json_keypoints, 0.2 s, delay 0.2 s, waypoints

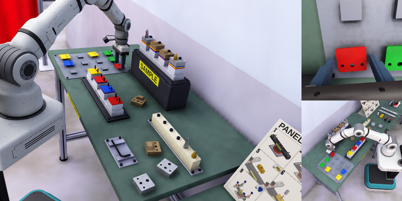R 723 30 25, -1 0 -100, 51 86 -1, 65. Base. Camera -458 -724 691, 77 35 -53, 48 -87 13
{"arm": {"points": [723.7, 30.2, 144.8, 701.7, -6.9, 25.0, 744.6, 66.5, 24.6]}, "base": [0.0, 0.0, 0.000]}

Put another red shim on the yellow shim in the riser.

{"arm": {"points": [723.0, 29.2, 142.3, 706.0, 0.8, 22.5, 738.9, 57.0, 22.2]}, "base": [-0.1, 0.0, -0.001]}
